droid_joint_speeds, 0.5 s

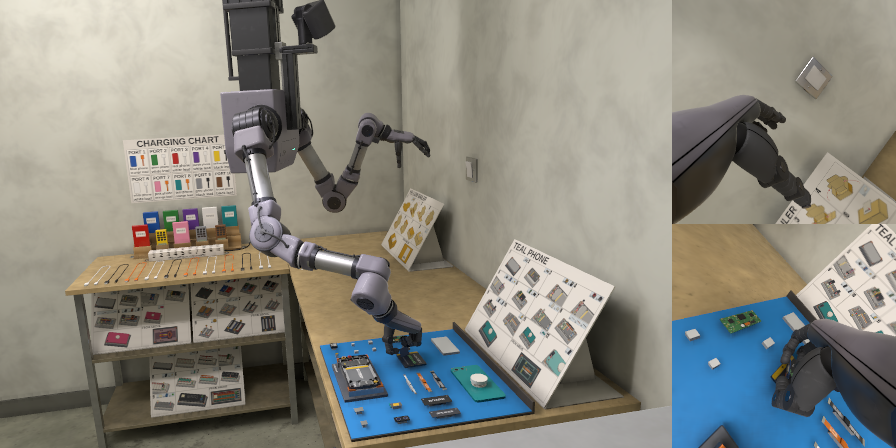R joints 11 31 67 64 -61 -63, 471 -443 26, 0 1 -100, 76 65 0, 9, tips 16 30 108, 22 63 109, 5 43 74, -11 40 66, -27 38 60. L joints 18 14 140 0 -100 0, 480 345 444, 35 24 -91, -93 1 -35, 96, tips 15 12 123, 26 -105 124, 5 -106 125, -16 -106 122, -40 -102 103. Torso joints 570. Base. Camera 554 -1721 665, -18 96 -22, 98 17 -5

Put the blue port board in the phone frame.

[0.07, -0.01, -0.09, 0.00, -0.01, -0.04, 0.91, 0.000, 0.000, 0.000, 0.000, 0.000, 0.000, 0.000, 0.000, 0.000, 0.000, 0.000, 0.000, 0.000, 0.000, 0.000, 0.00, 0.00, 0.00, 0.00, 0.00, 0.00, 0.00, 0.000, 0.000, 0.000, 0.000, 0.000, 0.000, 0.000, 0.000, 0.000, 0.000, 0.000, 0.000, 0.000, 0.000, 0.000, 0.000, 0.000, 0.000, 0.000]
